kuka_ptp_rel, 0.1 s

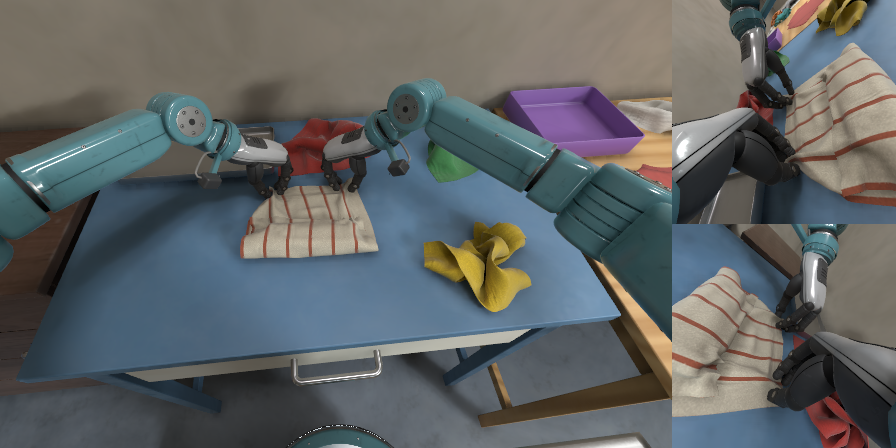R joints 73 23 -65 72 77 -58 -27, 607 -64 795, 1 1 -100, 43 90 1, 14, tips 14 28 125, 22 57 126, 4 58 126. L joints 81 26 -80 72 88 -50 -27, 608 71 795, 1 -1 -100, -42 91 -1, 10, tips 15 -30 125, 21 -55 126, 4 -56 125. Torso joints 218. Base. Head -6 54. Camera 177 -8 1262, 58 -6 -81, -10 -99 0

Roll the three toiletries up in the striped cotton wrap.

R: PTP_REL {A1 0.09, A2 -0.25, A3 -0.01, A4 -0.27, A5 -0.03, A6 -0.01, A7 -0.02}
R: GRIP(1.5)
R: SET_thumb({thumb_x 0.3, thumb_y 1.9, thumb_z -0.3})
R: SET_index({index_x 0.4, index_y -1.9, index_z -0.4})
R: SET_middle({middle_x 0.0, middle_y -1.7, middle_z -0.5})
L: PTP_REL {A1 0.04, A2 -0.05, A3 0.02, A4 -0.06, A5 0.02, A6 -0.04, A7 -0.01}
L: GRIP(0.4)
L: SET_thumb({thumb_x 0.0, thumb_y -1.1, thumb_z -0.1})
L: SET_middle({middle_x 0.0, middle_y 0.9, middle_z 0.1})
